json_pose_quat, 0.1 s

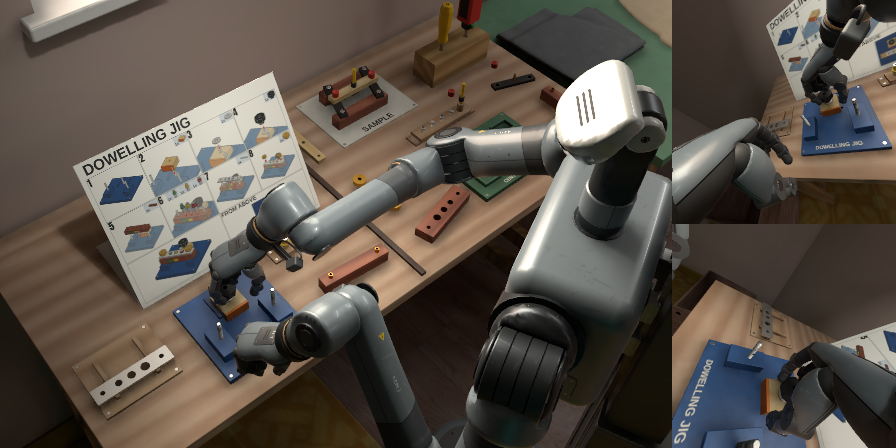R 587 120 65, 0 -1 -100, 78 62 -1, 26, tips 17 17 124, 26 75 125, 6 44 75, -13 40 66. L 441 251 125, 0 -1 -100, -99 -15 0, 9, tips 17 -29 123, 25 -64 125, 6 -44 75, -13 -41 66. Base. Camera 56 770 1226, 29 -58 -76, -89 -46 1
{"right": {"position": [0.587, 0.120, 0.065], "rotation": [0.002, 0.435, 0.901, -0.005], "gripper": 0.026, "thumb": [0.017, 0.017, 0.124], "index": [0.026, 0.075, 0.125], "middle": [0.006, 0.044, 0.075], "ring": [-0.013, 0.040, 0.066]}, "left": {"position": [0.441, 0.251, 0.125], "rotation": [0.003, 0.757, -0.653, 0.002], "gripper": 0.009, "thumb": [0.017, -0.029, 0.123], "index": [0.025, -0.064, 0.125], "middle": [0.006, -0.044, 0.075], "ring": [-0.013, -0.041, 0.066]}, "base": [0.000, 0.000, 0.000]}

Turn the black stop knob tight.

{"right": {"position": [0.606, 0.108, 0.066], "rotation": [0.003, 0.434, 0.901, -0.002], "gripper": 0.027, "thumb": [0.018, 0.017, 0.124], "index": [0.026, 0.076, 0.125], "ring": [-0.013, 0.041, 0.066]}, "left": {"position": [0.441, 0.249, 0.126], "rotation": [0.002, 0.757, -0.653, 0.002], "thumb": [0.017, -0.029, 0.124], "ring": [-0.013, -0.040, 0.066]}}
